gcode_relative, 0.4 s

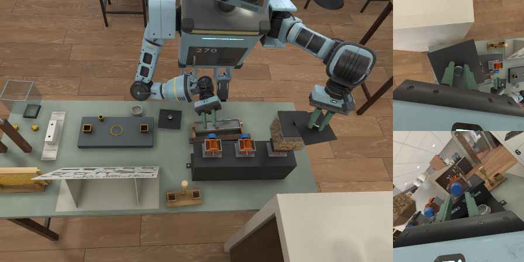R 431 -48 190, 100 1 -1, 0 -87 -49, 31. L 617 239 488, 31 -11 -94, -33 -94 0, 21. Base. Camera 1058 -223 1210, -50 10 -86, 5 100 8

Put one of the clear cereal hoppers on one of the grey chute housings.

T2 G91 G1 X0.0 Y0.0 Z0.0 A0.0 B0.0 C0.0 S0.0
M100 (base) -9.7 -5.3 0.0
